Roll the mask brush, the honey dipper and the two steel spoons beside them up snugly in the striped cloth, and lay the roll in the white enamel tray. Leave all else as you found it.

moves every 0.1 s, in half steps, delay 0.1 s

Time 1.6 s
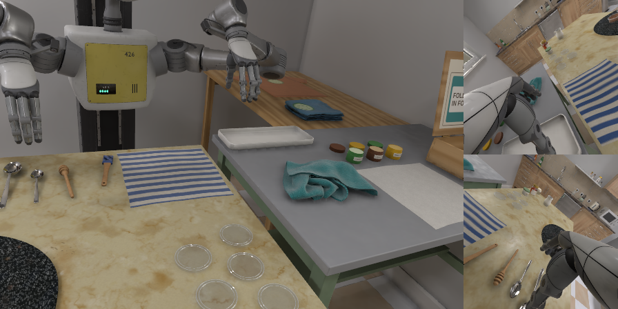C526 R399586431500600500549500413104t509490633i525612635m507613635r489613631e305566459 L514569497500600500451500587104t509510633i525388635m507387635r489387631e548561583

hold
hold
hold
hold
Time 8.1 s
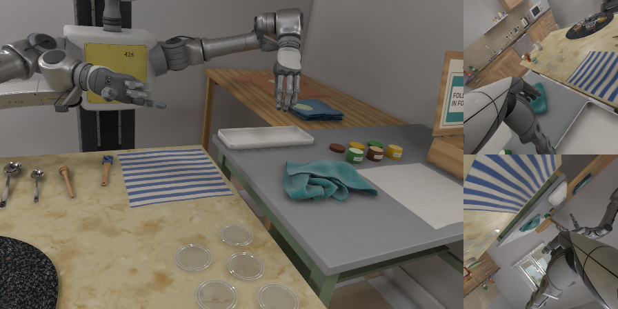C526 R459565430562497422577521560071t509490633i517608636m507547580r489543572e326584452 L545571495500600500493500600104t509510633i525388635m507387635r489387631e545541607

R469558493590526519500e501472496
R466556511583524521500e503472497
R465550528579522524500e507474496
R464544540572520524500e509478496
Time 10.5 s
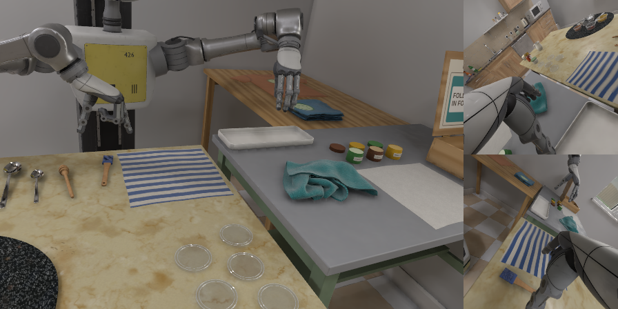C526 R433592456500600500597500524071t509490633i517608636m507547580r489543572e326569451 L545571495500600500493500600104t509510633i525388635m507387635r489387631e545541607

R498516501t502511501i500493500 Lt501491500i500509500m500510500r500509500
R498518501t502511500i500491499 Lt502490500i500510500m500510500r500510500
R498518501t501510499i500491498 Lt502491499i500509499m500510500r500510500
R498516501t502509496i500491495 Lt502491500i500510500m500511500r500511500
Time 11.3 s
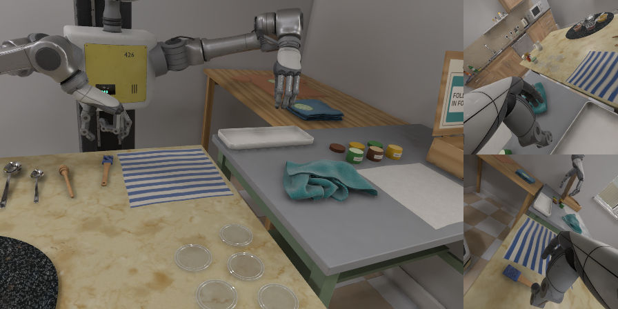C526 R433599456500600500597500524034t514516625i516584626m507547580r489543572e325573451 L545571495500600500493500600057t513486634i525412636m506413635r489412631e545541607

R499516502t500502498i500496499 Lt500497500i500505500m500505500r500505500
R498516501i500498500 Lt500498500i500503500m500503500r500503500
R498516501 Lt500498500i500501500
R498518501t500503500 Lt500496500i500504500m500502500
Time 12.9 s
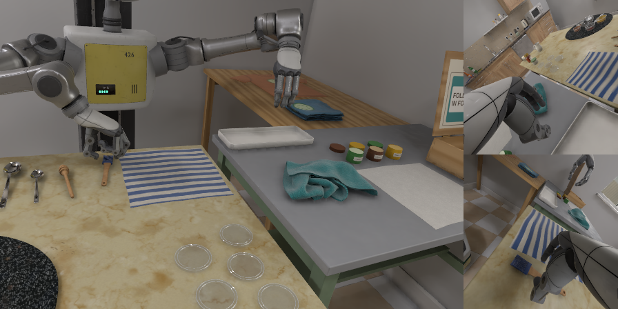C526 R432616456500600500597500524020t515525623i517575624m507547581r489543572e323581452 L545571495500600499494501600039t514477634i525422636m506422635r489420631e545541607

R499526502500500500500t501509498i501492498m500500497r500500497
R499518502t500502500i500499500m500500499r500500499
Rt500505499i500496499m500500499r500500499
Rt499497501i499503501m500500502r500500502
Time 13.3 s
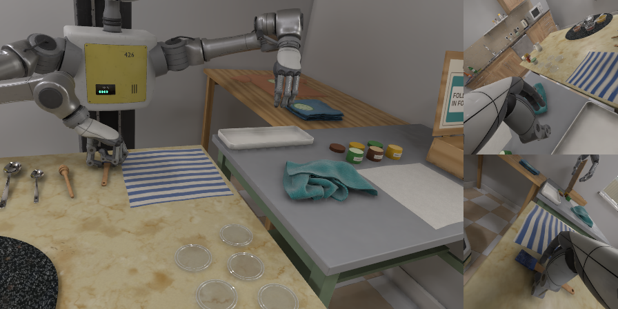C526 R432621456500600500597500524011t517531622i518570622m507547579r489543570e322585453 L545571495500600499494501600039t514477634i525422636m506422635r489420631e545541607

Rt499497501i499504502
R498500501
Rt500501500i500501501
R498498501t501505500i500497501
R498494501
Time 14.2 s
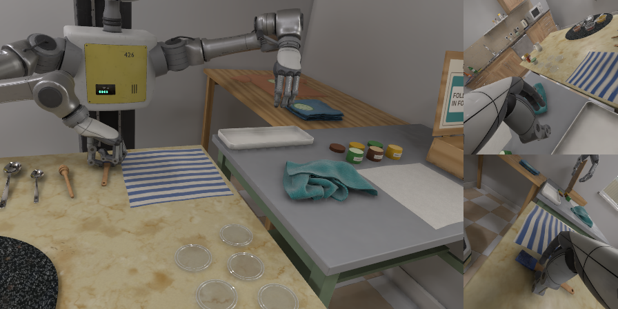C526 R432620457500600500597500524005t517536622i519567624m507547580r489543572e322585453 L545571495500600499494501600039t514477634i525422636m506422635r489420631e545541607

Rt500501499i500499499
Rt500504499i500496498m500500499r500500499
Rt501505498m500500497r500500497
Rm500500496
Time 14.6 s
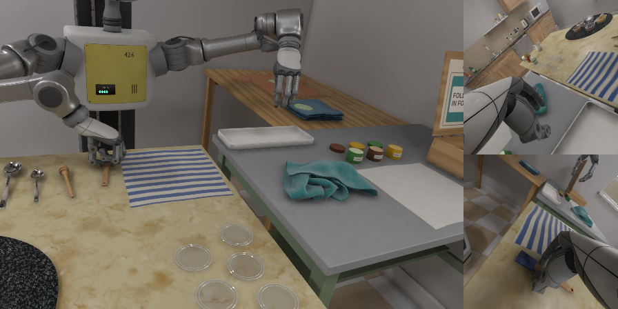C526 R432620456500600500597500524003t517537622i519565623m507547580r489543571e322585453 L545571495500600499494501600039t514477634i525422636m506422635r489420631e545541607

Ri501496498r500500497
Rm500500497r500500497
R498496501m500500497
R498482501m500500497r500501498
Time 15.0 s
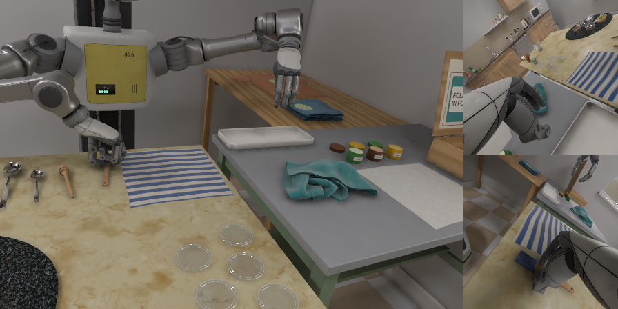C526 R432620456500600500597500524002t518537622i519565623m507547575r489543567e322585453 L545571495500600499494501600039t514477634i525422636m506422635r489420631e545541607

R499462502
R499432502t500506498i500495498m500501498r500501498
R502410501500502500500
R516418502500516500500t501508498i501494498m500501497r500501497
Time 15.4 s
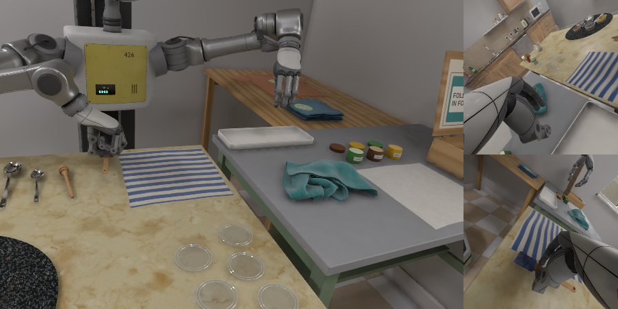C526 R432611457500600500597500524003t518538622i519565623m507548572r489544565e323581452 L545571495500600499494501600039t514477634i525422636m506422635r489420631e545541607

R531442507500532500500
R549472511500548500500t500508497i501493497m500500497r500501497
R561490513500560500500t500508497i501491497r500501498
R567502514500564500500
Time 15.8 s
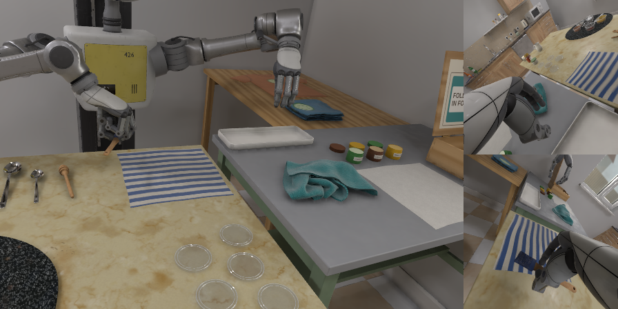C526 R440601458499600500600501499002t518538622i518565624m507548569r489546562e329574450 L545571495500600499494501600039t514477634i525422636m506422635r489420631e545541607

R567502514500564500500
R565502514498564499500
R565502514498566499500
R567504514498566499500
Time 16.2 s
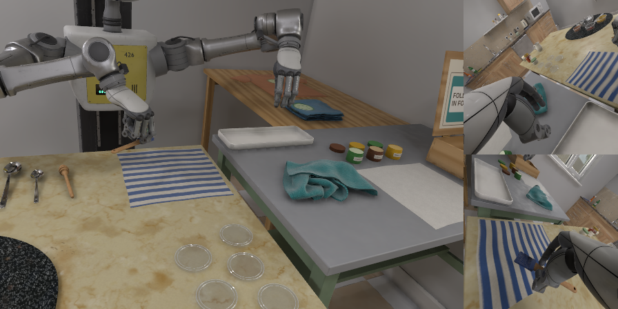C526 R454601460499600501589501454002t518538622i518565624m507548569r489546561e346575448 L545571495500600499494501600039t514477634i525422636m506422635r489420631e545541607

R567504512498566499500t500508497m500501499r500501499
R567502514498564499500t500508497
R565504514498562499500t500508497i502491496e616476522
R553520512498554499500t500508497e594470522
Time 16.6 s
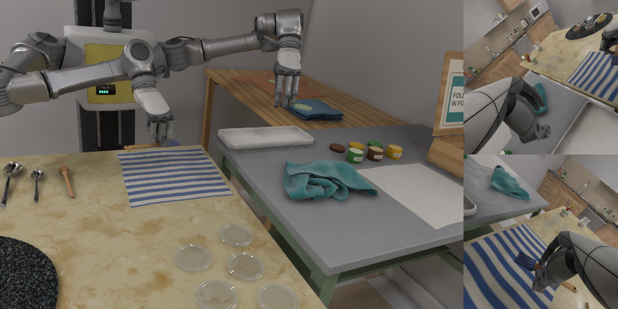C526 R468602463500600502559501419003t518538622i518565625m507549568r489547560e369574449 L545571495500600499494501600039t514477634i525422636m506422635r489420631e545541607

R539538509496542499500t500508497e566472518
R519562505498524499500t500508497e532494511
R506574502t500508497e513518504
R498564499t500508497 Le501504496
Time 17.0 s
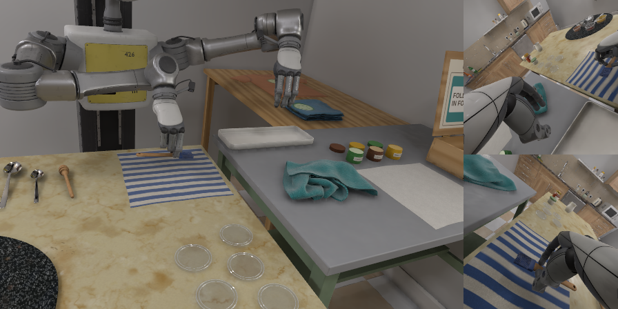C526 R475611464500600500536500407003t518538622i519565625m507549568r489547560e383569452 L546571495500600499494501600039t514477634i525422636m506422635r489420631e545541607

R496544499t500508497
R498518501t500508497
Rt500508497
Rt500508497
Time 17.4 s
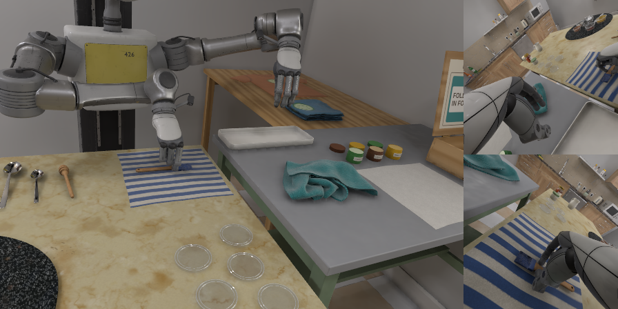C526 R475620464500600500536500407003t518538622i519565624m507549568r489547560e383574452 L545571495500600499494501600039t514477634i525422636m506422635r489420631e545541607

Rt500508497
Rt500506498i501494497 L498498501
Rt500502499i500498499
Rt500499500i500501500
hold
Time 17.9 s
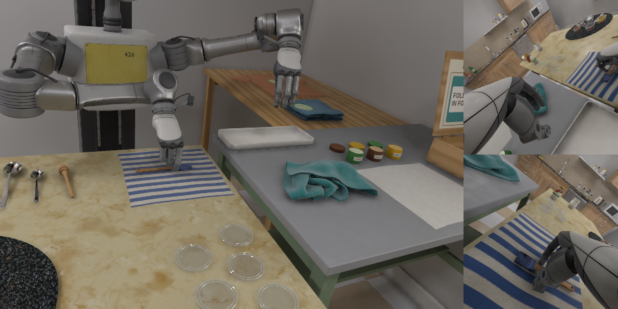C526 R475620464500600500536500407003t518538622i519565624m507549568r489547560e383574452 L545571495500600499494501600039t514477634i525422636m506422635r489420631e545541607

Rt500499500i500502500
Rt500498500
Rt499496500i499503500m500499502r500499502
Rt499493500i499506500m500498507r500499505
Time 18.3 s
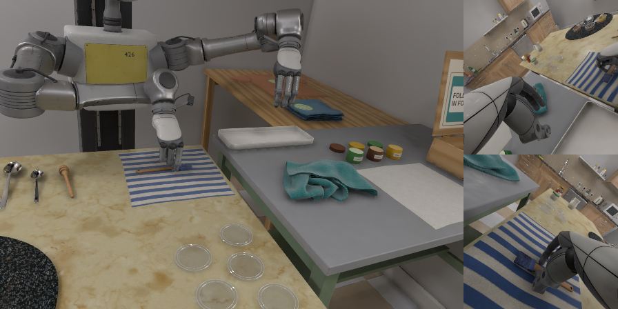C526 R475620464500600500536500407005t517537622i519566624m507549568r489547560e383574452 L545571495500600499494501600039t514477634i525422636m506422635r489420631e545541607

Rt499491500i499508500m500498508r500499505
Rm500499508r500499506
Rm500500506r500499505
Rr500498505
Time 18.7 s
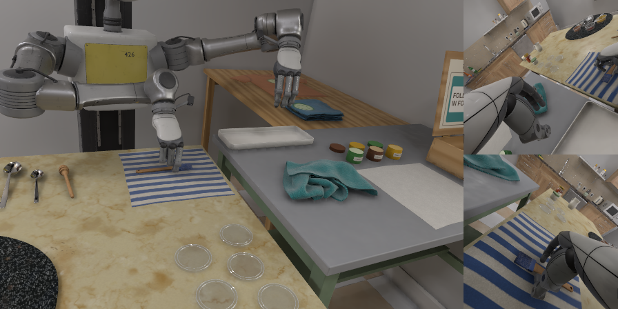C526 R475620464500600500536500407016t516528622i518574624m507547576r489546566e383574452 L545571495500600499494501600039t514477634i525422636m506422635r489420631e545541607

Ri500500499
R498496499r500499502
R498494499
R498494501
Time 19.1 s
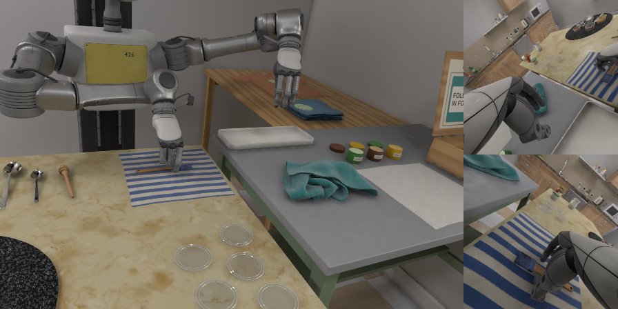C526 R475620464500600500536500407018t516527622i518575623m507547580r489544571e383574452 L545571495500600499494501600039t514477634i525422636m506422635r489420631e545541607

R498488501
R496460501
R492434498500498500500
R472434490500488500500
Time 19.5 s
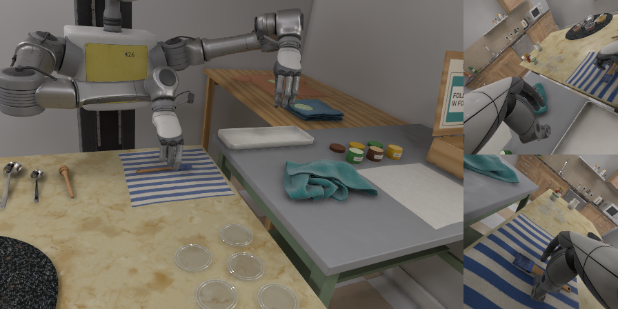C526 R475616464500600500536500407018t516527622i518575623m507547580r489544571e383572452 L546571495500600499494501600039t514477634i525422636m506422635r489420631e545541607

R450454480500474500500
R424478469500462500500
R407494460500454500500
R398500457500450500500
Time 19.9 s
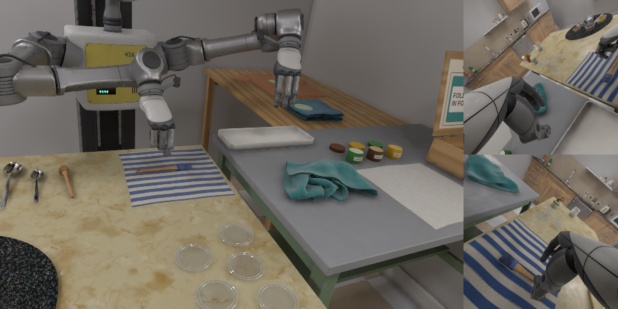C526 R468607461500600500548500412018t516527622i518575623m507547580r489544571e370567449 L546571496500600499494501600039t514477634i525422636m506422635r489420631e545541607

R398502457500448500500e345502499
R397502459500450500500e349490512
R399502460502450501500
R398502457502450501500
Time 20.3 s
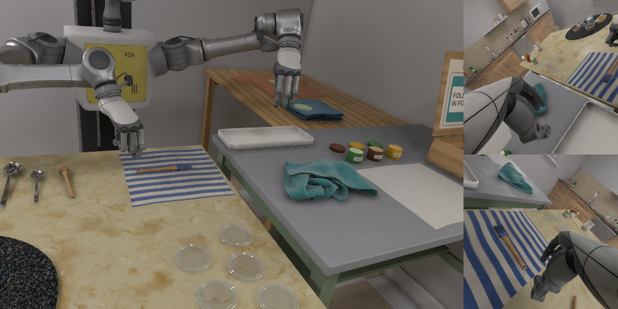C526 R448607452500600499575500434018t516527622i518575623m507547580r489544571e338567448 L545571495500600499494501600039t514477634i525422636m506422635r489420631e545541607

R398502455502448499500
R398504457502450499500
R398502457502450501500
R400502456502450501500
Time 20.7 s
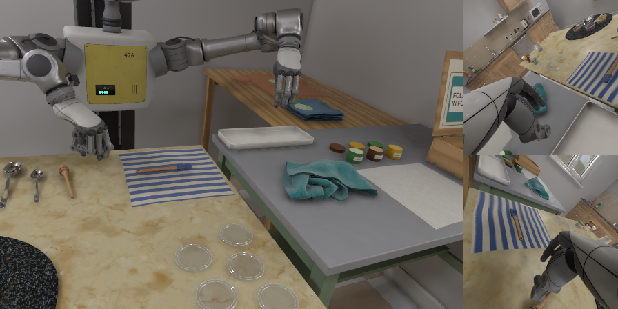C526 R425608442500600500595500470018t516527622i518575623m507547580r489544571e312563456 L545571495500600499494501600039t514477634i525422636m506422635r489420631e545542607

R400502456502450501500
R400502458500450500500
R400502458499448502500
R399502460501448502500e485498510
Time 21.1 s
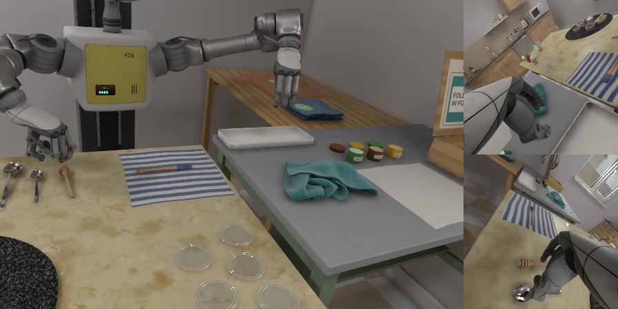C526 R404608433501600500600499505018t516527622i518575623m507547580r489544571e298559464 L545571495500600499494501600039t514477634i525422636m506422635r489420631e545542607

R407502462502452501500e493502504
R440500477502468501500
hold
hold
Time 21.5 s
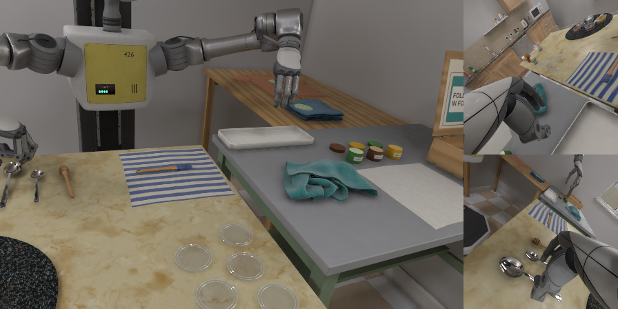C526 R387609426502600499594499534018t516527622i518575623m507547580r489544571e294559467 L545571495500600499494501600039t514477634i525422636m506422635r489420631e545541607

hold
hold
hold
R495522503t501504500i500497500
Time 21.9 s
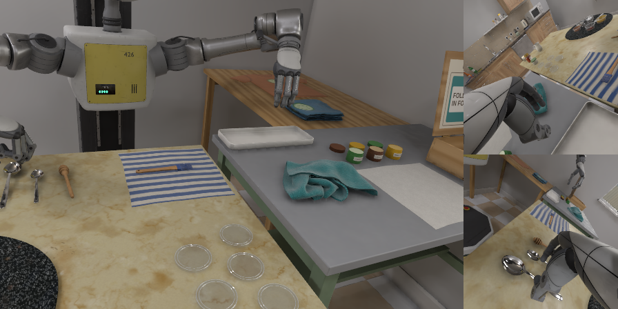C526 R386609426501600500593499537018t516527622i518575623m507547580r489544571e295559467 L545571495500600499494501600039t514477634i525422636m506422635r489420631e545541607

R495542505t501505500i500496500
R495544505t501505500i500496501
R497530503500498500500t501505500i500496500
R499516502t501505500i501495500
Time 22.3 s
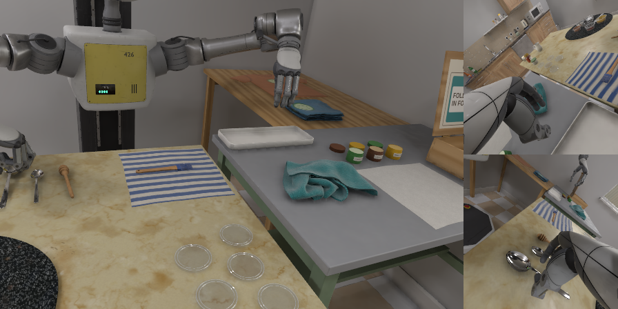C526 R385615426500600500593500537012t516531622i518571624m507547580r489544571e294561467 L545571495500600499494501600039t514477634i525422636m506422635r489420631e545541607

R499510502t501505500i501495500
Rt501505500i501495500
Rt501505500i500495500
Rt501505500i500495500
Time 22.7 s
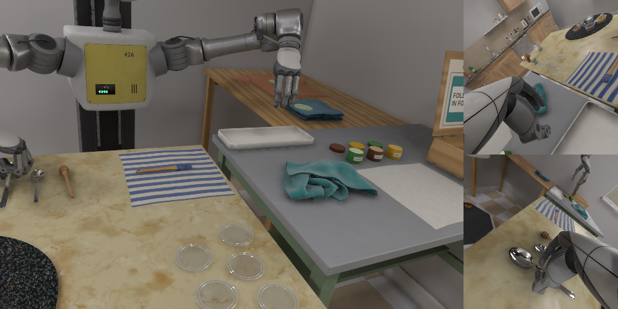C526 R385618426500600500593500537003t517537622i519566624m507547580r489544571e294562467 L545571495500600499494501600039t514477634i525422636m506422635r489420631e545541607

Rt501505500i500495500
Rt501505500i501495500
Rt500501499i500499499
Rt500503498i501496497r500500499
